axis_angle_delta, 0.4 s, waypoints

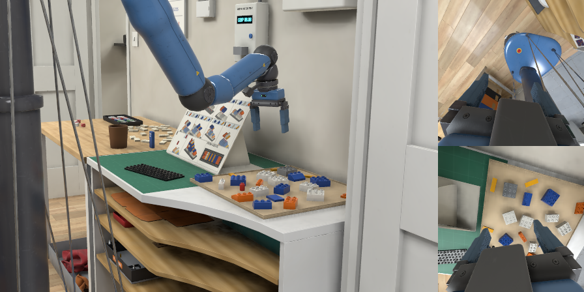R 610 -366 175, 11 -7 -99, -19 -98 5, 94. L 135 225 100, -9 -1 -100, 0 -100 1, 94. Base. Camera -1000 -957 451, 88 42 -19, 43 -90 1

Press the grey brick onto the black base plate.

right position: 0.4 -0.1 -0.6; rotation: -0.19 -0.54 -0.82 1.2
left position: 0.0 0.0 -0.1; rotation: 0.70 0.71 0.08 0.2
base: 0.0 0.0 0.0
